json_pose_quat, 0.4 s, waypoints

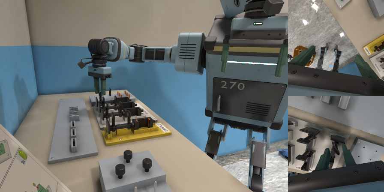R 339 -601 84, 0 -1 -100, -14 -99 1, 34. L 432 -4 249, 0 0 -100, 0 -100 0, 110. Base. Camera 969 -13 300, -84 -47 -27, -49 87 2
{"right": {"position": [0.339, -0.601, 0.084], "rotation": [0.007, 0.997, -0.073, 0.000], "gripper": 0.034}, "left": {"position": [0.432, -0.004, 0.249], "rotation": [0.000, -1.000, 0.000, 0.000], "gripper": 0.110}, "base": [0.000, 0.000, 0.000]}

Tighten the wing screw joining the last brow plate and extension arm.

{"right": {"position": [0.339, -0.601, 0.085], "rotation": [0.005, 0.925, 0.379, 0.000]}, "left": {"position": [0.432, -0.004, 0.250]}}
